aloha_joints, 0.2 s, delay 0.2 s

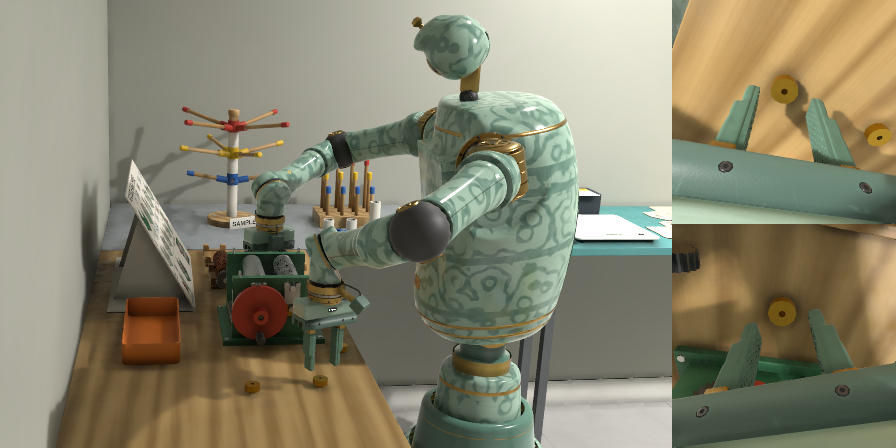R joints 76 48 -89 103 -136 94 91, 462 -233 51, 1 1 -100, -88 -47 -1, 43. L joints 86 59 -108 125 92 -84 33, 367 250 51, 1 0 -100, 88 47 1, 43. Torso joints 312. Base. Camera 503 1817 708, -9 -97 -25, -100 8 5
[1.501, 1.027, -1.882, 2.175, 1.600, -1.466, 0.575, 0.40, 1.324, 0.839, -1.547, 1.806, -2.381, 1.637, 1.584, 0.40, 0.312, 0.000, 0.000, 0.000]

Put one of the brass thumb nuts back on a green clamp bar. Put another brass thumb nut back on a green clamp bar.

[1.435, 0.998, -1.890, 2.121, 1.523, -1.411, 0.555, 0.40, 1.292, 0.815, -1.582, 1.749, -2.380, 1.558, 1.602, 0.40, 0.312, 0.000, 0.000, 0.000]
